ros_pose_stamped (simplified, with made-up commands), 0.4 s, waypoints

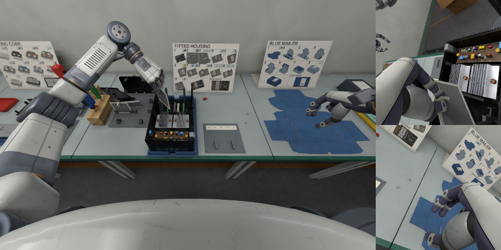R 390 -429 278, 1 -1 -100, 100 -9 1, 33, tips 15 23 124, 24 71 126, 7 71 125, -10 40 66, -21 39 59. L 571 130 246, 16 -24 -96, 73 68 -5, 0, tips 15 -35 125, 17 -52 126, 6 -45 66, -10 -42 58, -22 -40 53. Base. Head 0 54. Camera 123 0 614, 58 0 -81, 0 -100 0
right_pose: {position: {x: 0.3904, y: -0.4292, z: 0.2776}, orientation: {x: 0.737, y: 0.676, z: 0.000, w: 0.005}}
right_gripper: {position: 0.0332}
right_thumb: {thumb_x: 0.0149, thumb_y: 0.0227, thumb_z: 0.1245}
right_index: {index_x: 0.0239, index_y: 0.0706, index_z: 0.1256}
right_middle: {middle_x: 0.0066, middle_y: 0.0711, middle_z: 0.1251}
right_ring: {ring_x: -0.0100, ring_y: 0.0399, ring_z: 0.0657}
right_little: {little_x: -0.0213, little_y: 0.0390, little_z: 0.0591}
left_pose: {position: {x: 0.5712, y: 0.1297, z: 0.2456}, orientation: {x: 0.389, y: 0.909, z: -0.080, w: 0.123}}
left_gripper: {position: 0.0000}
left_thumb: {thumb_x: 0.0151, thumb_y: -0.0355, thumb_z: 0.1247}
left_index: {index_x: 0.0165, index_y: -0.0520, index_z: 0.1256}
left_middle: {middle_x: 0.0061, middle_y: -0.0446, middle_z: 0.0657}
left_ring: {ring_x: -0.0098, ring_y: -0.0420, ring_z: 0.0584}
left_little: {little_x: -0.0216, little_y: -0.0404, little_z: 0.0535}
base: {forward: 0.0000, left: 0.0000, turn_left: 0.000}
head: {pan: 0.001, tilt: 0.949}

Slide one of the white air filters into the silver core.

right_pose: {position: {x: 0.3903, y: -0.4293, z: 0.2776}, orientation: {x: 0.737, y: 0.676, z: 0.000, w: 0.005}}
right_thumb: {thumb_x: 0.0149, thumb_y: 0.0228, thumb_z: 0.1245}
right_index: {index_x: 0.0239, index_y: 0.0705, index_z: 0.1256}
right_middle: {middle_x: 0.0066, middle_y: 0.0710, middle_z: 0.1251}
right_ring: {ring_x: -0.0101, ring_y: 0.0398, ring_z: 0.0656}
right_little: {little_x: -0.0210, little_y: 0.0390, little_z: 0.0592}
left_pose: {position: {x: 0.5276, y: 0.0326, z: 0.2459}, orientation: {x: 0.606, y: 0.781, z: -0.123, w: 0.088}}
left_gripper: {position: 0.0004}
left_thumb: {thumb_x: 0.0160, thumb_y: -0.0433, thumb_z: 0.1227}
left_index: {index_x: 0.0165, index_y: -0.0499, index_z: 0.1246}
left_middle: {middle_x: 0.0061, middle_y: -0.0447, middle_z: 0.0657}
left_ring: {ring_x: -0.0100, ring_y: -0.0413, ring_z: 0.0590}
left_little: {little_x: -0.0213, little_y: -0.0404, little_z: 0.0535}
base: {forward: 0.0000, left: 0.0002, turn_left: 0.000}
head: {pan: 0.001, tilt: 0.948}
